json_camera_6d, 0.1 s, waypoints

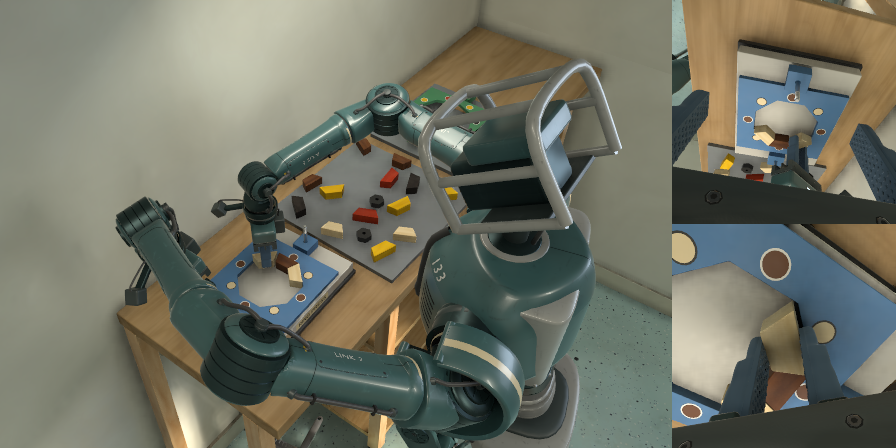R -150 69 1455, 0 72 69, -17 -68 71, 25. L -240 109 1152, 17 53 83, -80 -42 43, 110. Base. Camera 1139, 0 -71 -70
{"right": {"position": [-0.150, 0.069, 1.455], "rotation": [-0.985, 0.121, -0.125, -0.174, -0.680, 0.712], "gripper": 0.025}, "left": {"position": [-0.240, 0.109, 1.152], "rotation": [-0.580, 0.738, -0.346, -0.796, -0.424, 0.431], "gripper": 0.110}, "base": [0.000, 0.000, 0.000]}

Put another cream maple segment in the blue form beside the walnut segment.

{"right": {"position": [-0.148, 0.072, 1.463], "rotation": [-0.983, 0.127, -0.131, -0.182, -0.680, 0.711], "gripper": 0.000}, "left": {"position": [-0.240, 0.109, 1.152], "rotation": [-0.580, 0.738, -0.346, -0.796, -0.424, 0.431], "gripper": 0.110}, "base": [0.000, 0.000, 0.000]}
